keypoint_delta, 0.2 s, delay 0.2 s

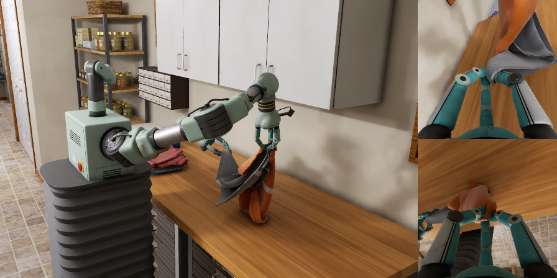R 226 424 1380, 15 97 19, -28 23 -93, 6, tips 0 -11 146, -1 8 143, -14 2 145. L 83 538 1635, 81 42 -41, -46 0 -89, 0, tips 0 9 148, 6 -5 148, -4 -7 148. Base. Camera 765, 0 28 96, 100 -1 0

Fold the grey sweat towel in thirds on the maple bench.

R524566462486502504495502493t500519489i486483485m525492484 L508485489477508468508508520t500474484i470518475m526520476 B500500500
